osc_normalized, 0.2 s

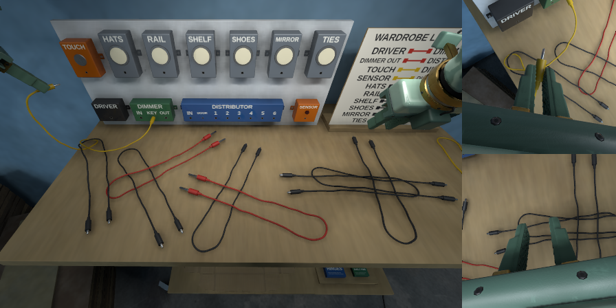R 508 -312 207, 51 1 -86, 0 -100 -1, 26. L 612 444 237, 35 -33 -88, -67 -74 1, 10. Base. Head 0 45. Camera 159 0 465, 71 0 -71, 0 -100 0

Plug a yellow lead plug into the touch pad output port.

[0.000, 0.000, 0.000, 0.000, 0.000, 0.000, 0.53, 0.181, 0.025, 0.039, -0.010, -0.007, 0.375, 1.00, 0.000, 0.000, 0.000, 0.000, 0.000]
